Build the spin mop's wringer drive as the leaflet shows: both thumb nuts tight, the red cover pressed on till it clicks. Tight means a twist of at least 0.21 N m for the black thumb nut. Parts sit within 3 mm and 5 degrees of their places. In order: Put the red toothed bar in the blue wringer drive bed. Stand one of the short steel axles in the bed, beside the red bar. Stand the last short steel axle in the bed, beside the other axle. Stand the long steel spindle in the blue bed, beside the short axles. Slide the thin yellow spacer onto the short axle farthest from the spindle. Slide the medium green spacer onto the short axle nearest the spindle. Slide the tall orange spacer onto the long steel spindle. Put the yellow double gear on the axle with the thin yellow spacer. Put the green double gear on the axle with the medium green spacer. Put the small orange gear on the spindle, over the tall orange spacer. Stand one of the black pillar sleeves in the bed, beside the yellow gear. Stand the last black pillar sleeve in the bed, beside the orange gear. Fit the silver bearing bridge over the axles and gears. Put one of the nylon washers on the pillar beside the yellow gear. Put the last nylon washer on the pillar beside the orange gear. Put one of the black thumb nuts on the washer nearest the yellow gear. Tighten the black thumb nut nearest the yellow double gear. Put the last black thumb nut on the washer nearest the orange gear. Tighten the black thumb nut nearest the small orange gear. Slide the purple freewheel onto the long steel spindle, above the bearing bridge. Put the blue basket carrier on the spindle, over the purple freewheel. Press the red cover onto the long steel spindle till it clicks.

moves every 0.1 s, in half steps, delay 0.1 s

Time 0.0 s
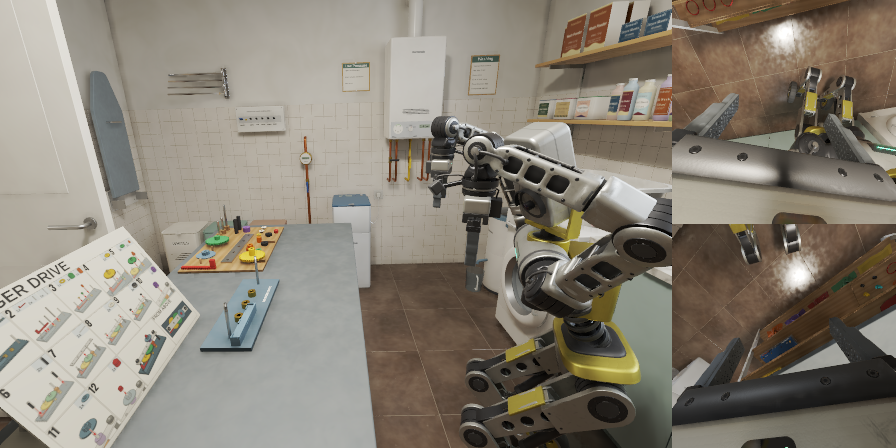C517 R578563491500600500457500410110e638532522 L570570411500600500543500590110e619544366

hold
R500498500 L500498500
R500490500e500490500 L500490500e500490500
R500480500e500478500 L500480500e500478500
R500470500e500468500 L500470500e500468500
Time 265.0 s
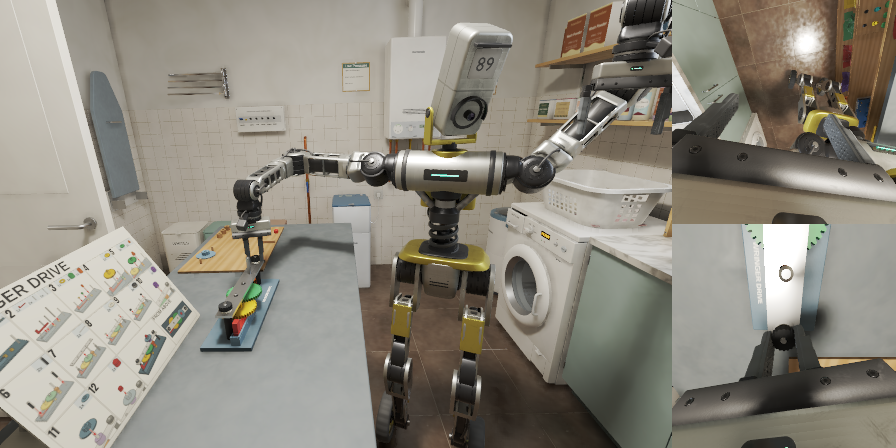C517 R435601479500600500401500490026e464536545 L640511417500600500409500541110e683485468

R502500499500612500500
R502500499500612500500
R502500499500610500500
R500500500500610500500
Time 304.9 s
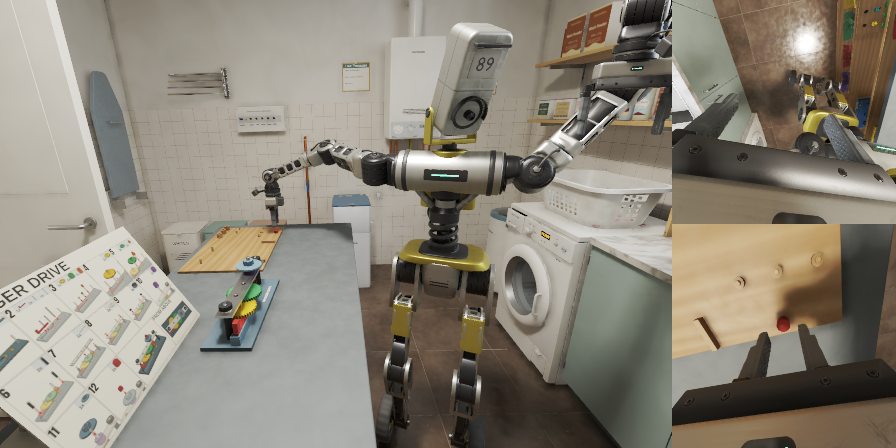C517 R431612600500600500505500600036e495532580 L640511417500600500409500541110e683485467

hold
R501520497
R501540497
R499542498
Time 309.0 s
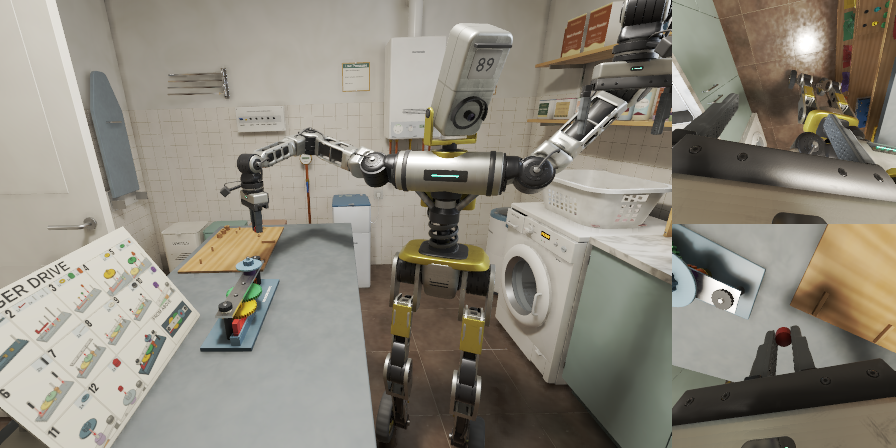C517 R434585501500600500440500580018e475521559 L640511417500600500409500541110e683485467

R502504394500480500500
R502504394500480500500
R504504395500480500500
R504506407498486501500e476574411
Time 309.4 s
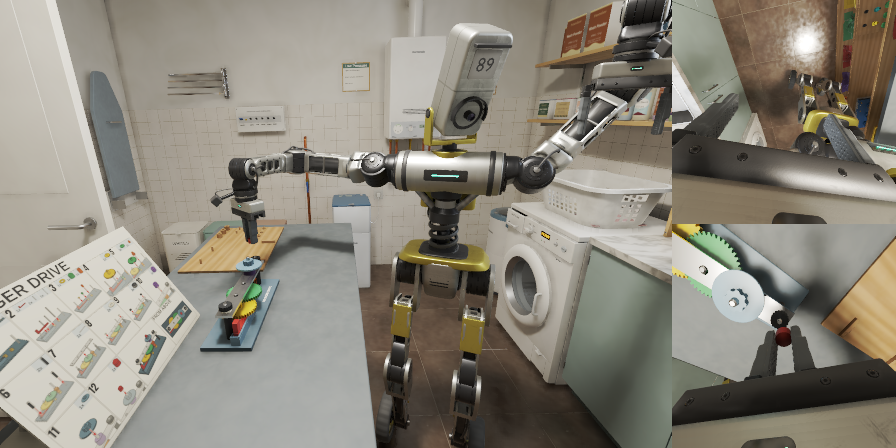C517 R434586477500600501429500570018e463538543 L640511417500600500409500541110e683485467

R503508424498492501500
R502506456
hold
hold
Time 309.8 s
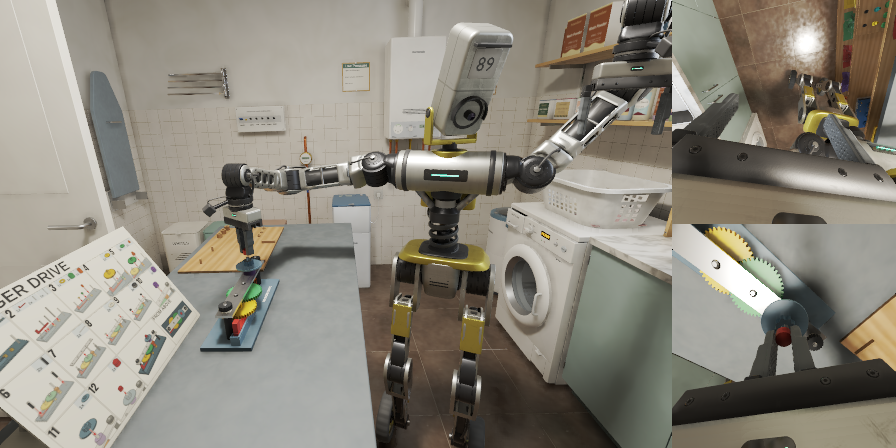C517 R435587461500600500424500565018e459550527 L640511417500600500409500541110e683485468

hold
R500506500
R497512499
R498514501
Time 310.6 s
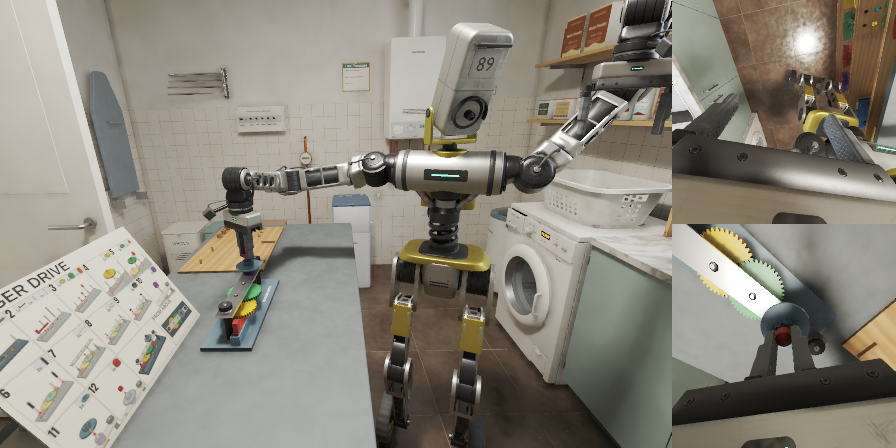C517 R434590461500600500424500565018e459551527 L640511417500600500409500541110e683485467

hold
R500496500
R500484500
R500484500
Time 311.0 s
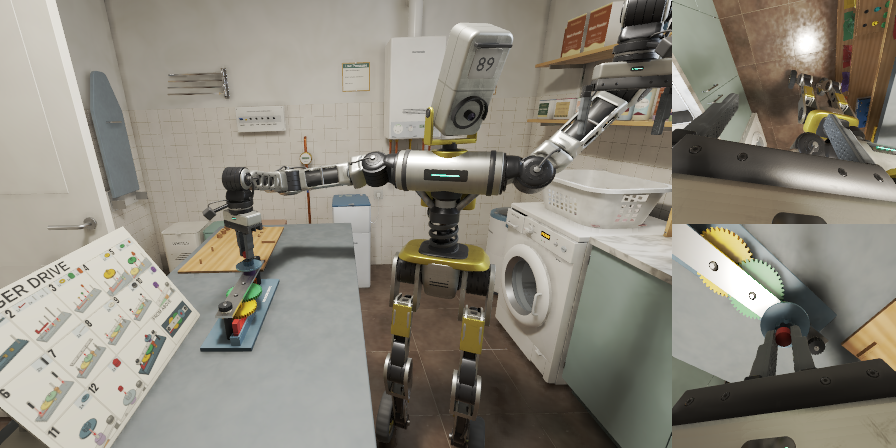C517 R434589462500600500424500565018e459551527 L640511417500600500409500541110e683485467

R500492500
hold
hold
R500506500
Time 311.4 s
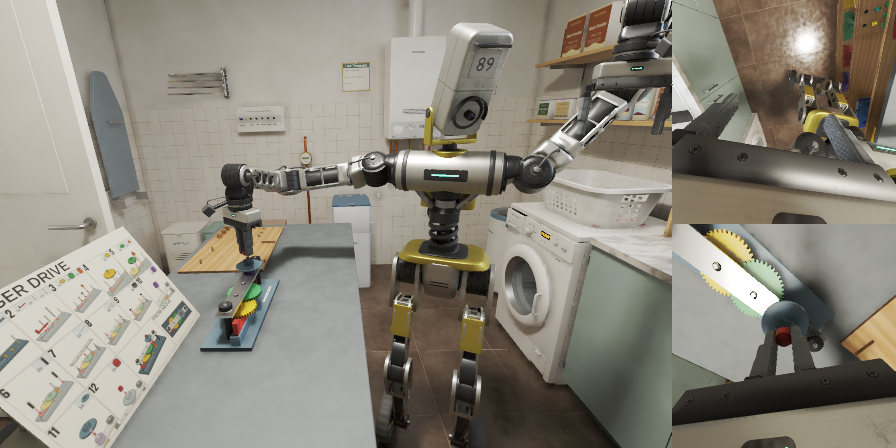C517 R434587461500600500424500565018e459550527 L640511417500600500409500541110e683485467

R500512500
R500514500
R500512500
R500510500
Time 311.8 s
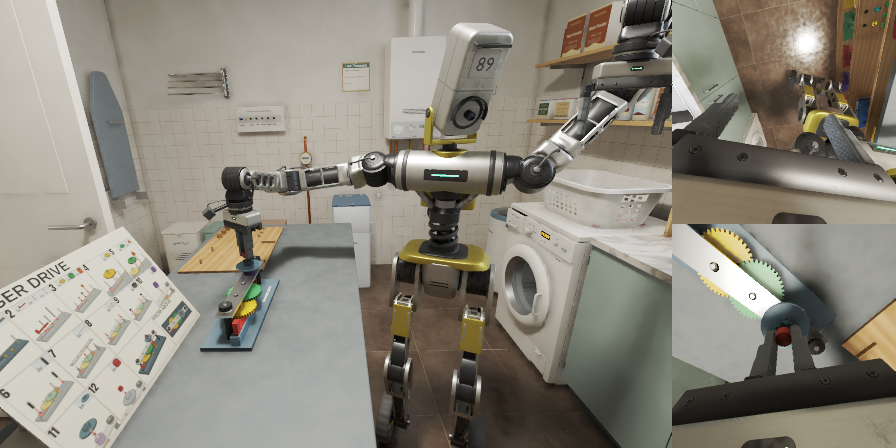C517 R434590461500600500424500565018e459551527 L640511417500600500409500541110e683485467

R500510500
hold
hold
R498500501
R501492502
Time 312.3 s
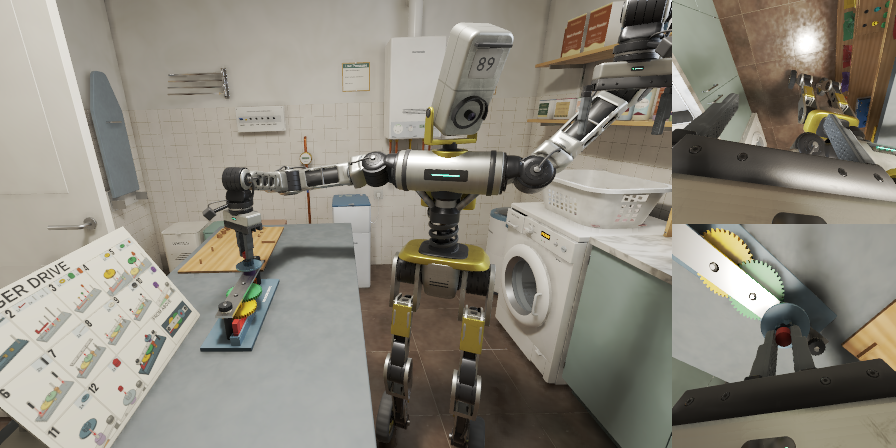C517 R434590461500600500424500565018e459551527 L640511417500600500409500541110e683485467

R501490502
R502494503
R502500503
R501506502
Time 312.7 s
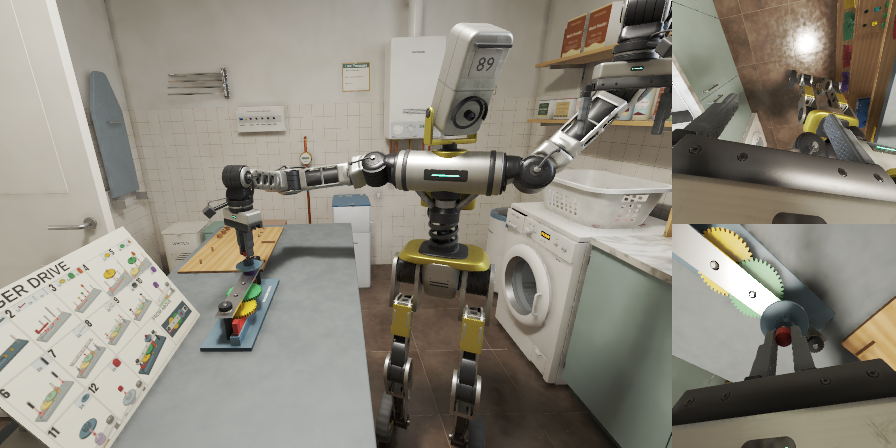C517 R435588462500600500424500565018e459550528 L640511417500600500409500541110e683485467

R500508500
R500510500
R500508500
R500508500
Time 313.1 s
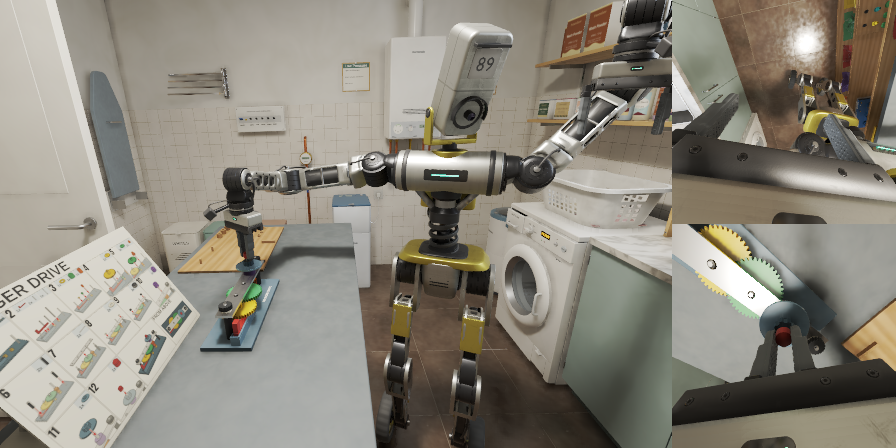C517 R435590462500600500424500565018e459550528 L640511417500600500409500541110e683485467

hold
hold
hold
R500502500
R500508500
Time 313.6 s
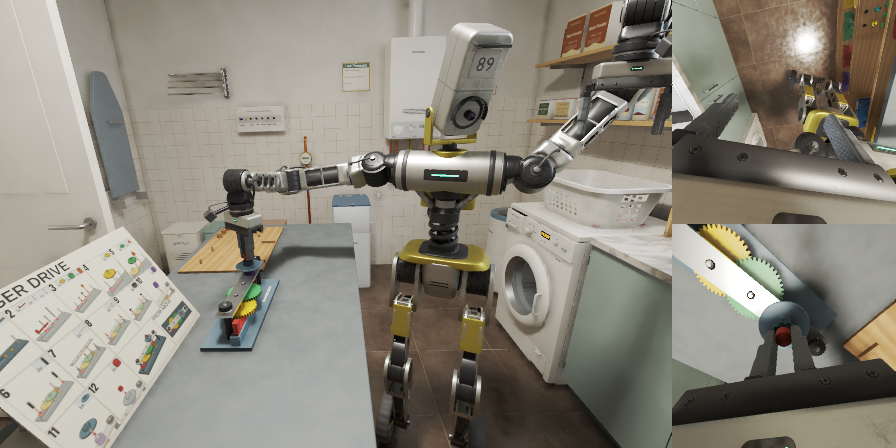C517 R435591462500600500424500565018e459550528 L640511417500600500409500541110e683485467

R500512500
R500512500
R500516500
R500520500
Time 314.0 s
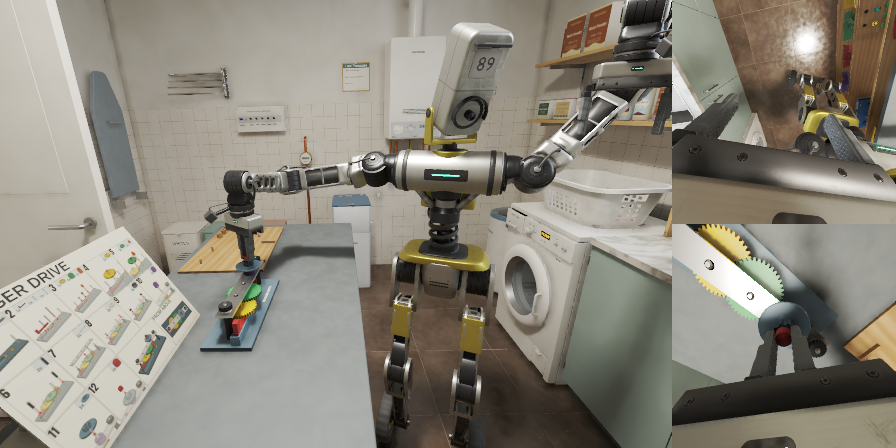C517 R435592462500600499424500565018e459550529 L640511418500600500409500541110e683485467

R500526500
R500528500
R500534500
R497504499502500499500
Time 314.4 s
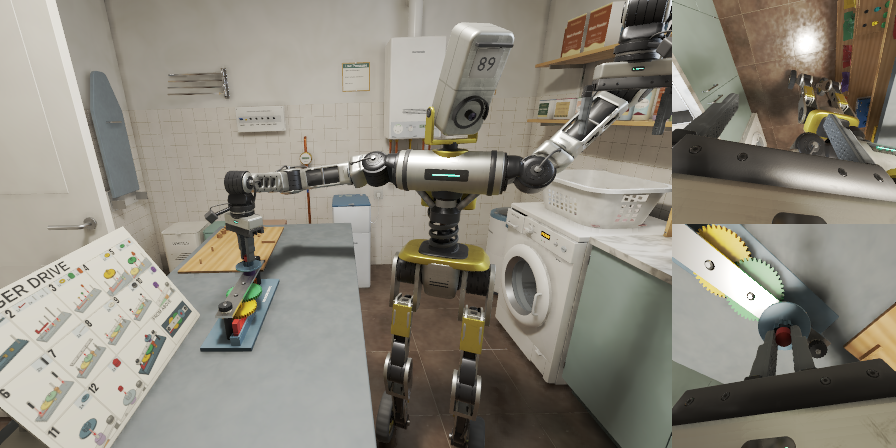C517 R435592462499600499424500565018e459550529 L641511418500600500409500541110e683485467

hold
hold
hold
hold
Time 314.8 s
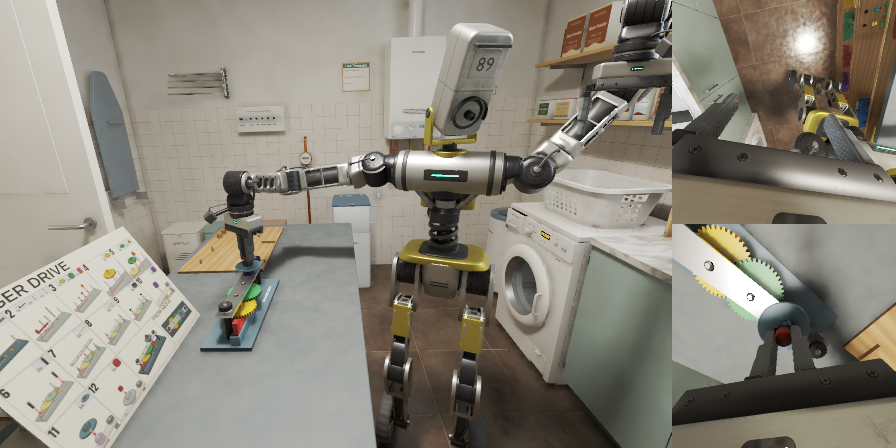C517 R435592462500600499424500565018e459551528 L640511417500600500409500541110e683485467

hold
R500500500
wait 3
R500502500500500500540
R500502500500500500540
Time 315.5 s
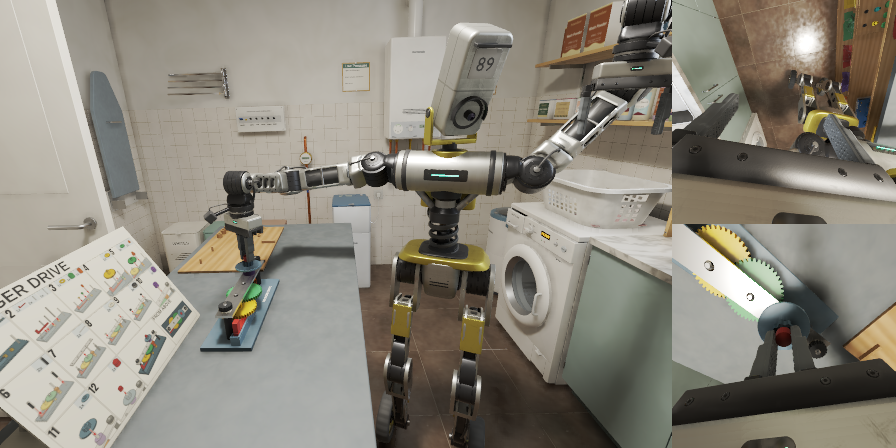C517 R435592462500600500424500565018e459551528 L640511417500600500409500541110e683485467

R501502502502498499524
hold
R500496500500500500500
R501462497
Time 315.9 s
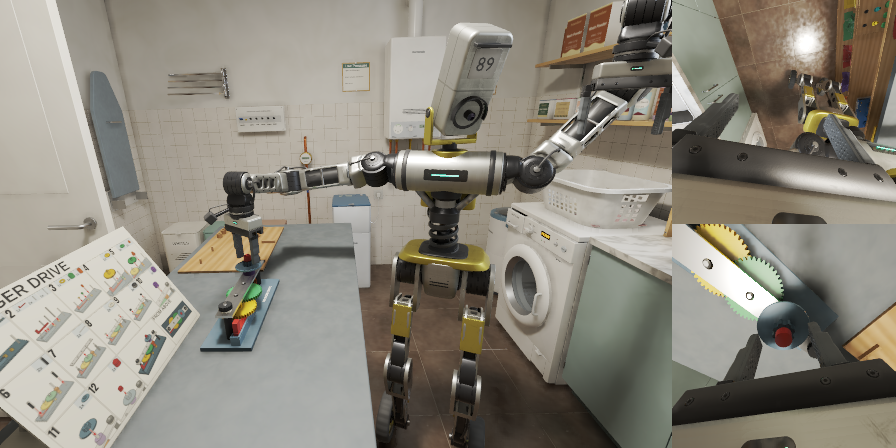C517 R435592462500600500423500564060e459551528 L640511417500600500409500541110e683485467

R503420491
R512408466e492492443
R522420438e493484426
R530448414e496478412
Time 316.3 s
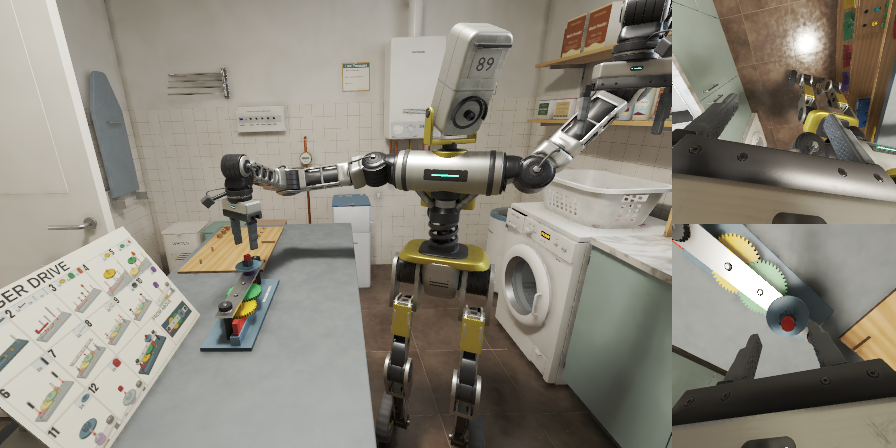C517 R436579459500600500424500565060e458550522 L640511418500600500409500541110e683485467

R534472402e502476411
R538490397e507472412
R538496397e512466416
R535500406e517466423 Le500500500
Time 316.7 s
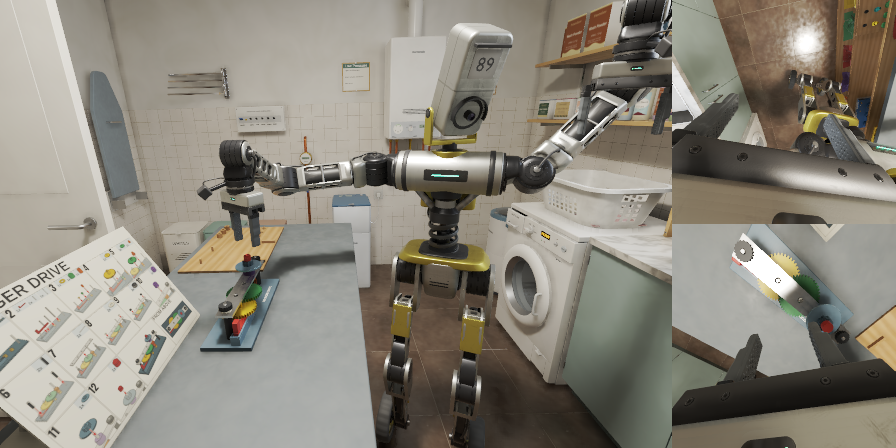C517 R443571439500600500424500565060e459544503 L640511417500600500409500541110e683485467

R529500419e520470435 Le500500500
R520500449e514480462
R507500481
hold
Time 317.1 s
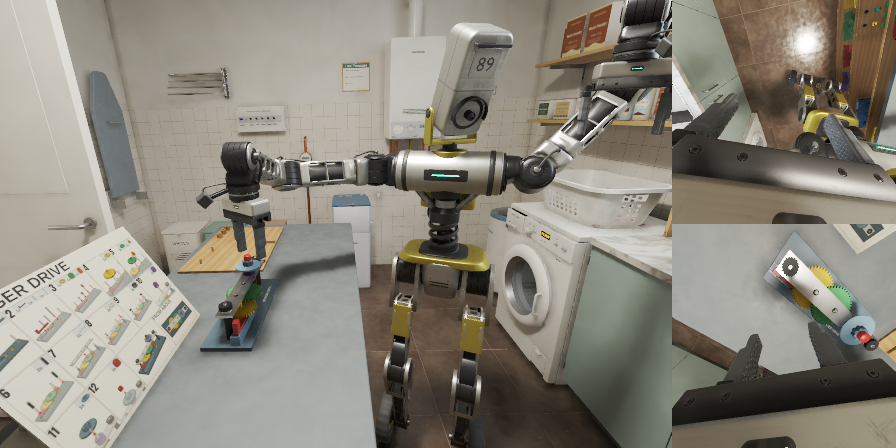C517 R449571422500600500424500565060e462538489 L640511417500600500409500541110e683485468

hold
hold
hold
hold
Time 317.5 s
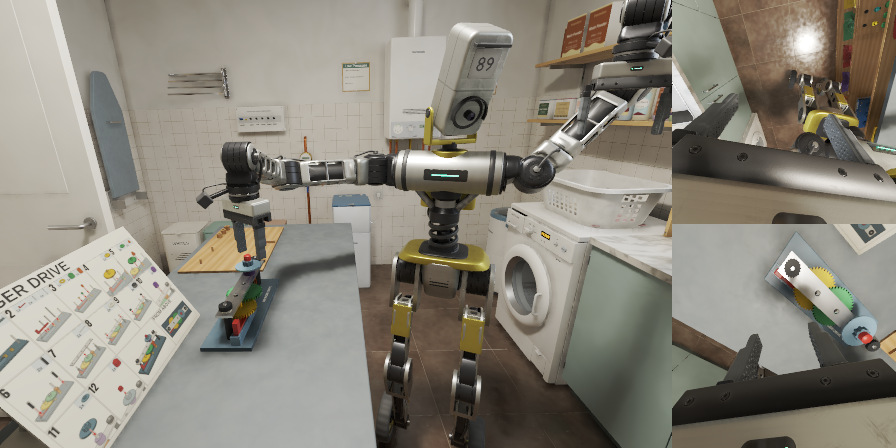C517 R449571422500600500424500565060e462538489 L640511417500600500409500541110e683485468

hold
hold
hold
hold
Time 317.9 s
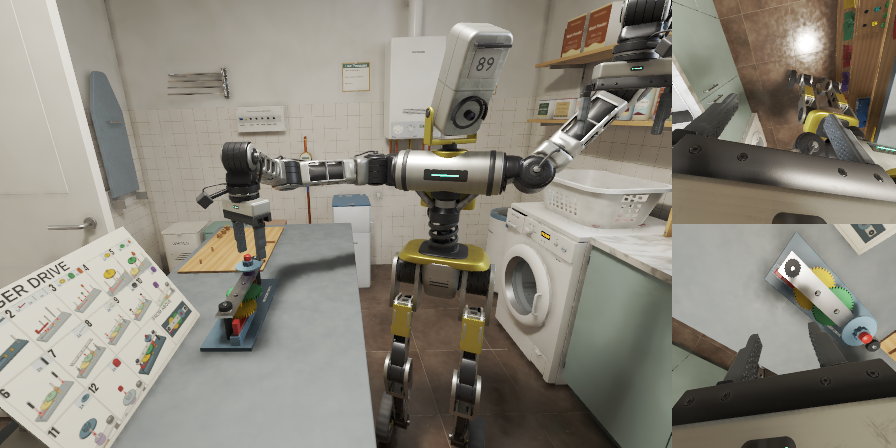C517 R449571422500600500424500565060e462538489 L640511417500600500409500541110e683485468

hold
hold
hold
hold
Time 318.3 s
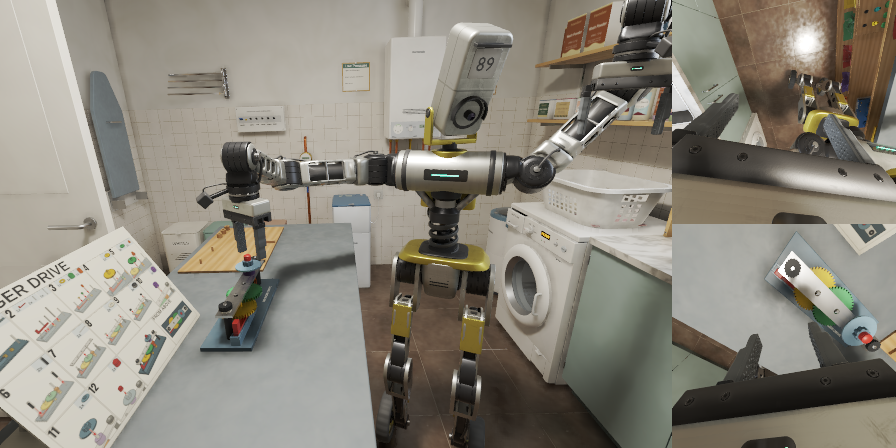C517 R449571422500600500424500565060e462538489 L640511417500600500409500541110e683485468

done
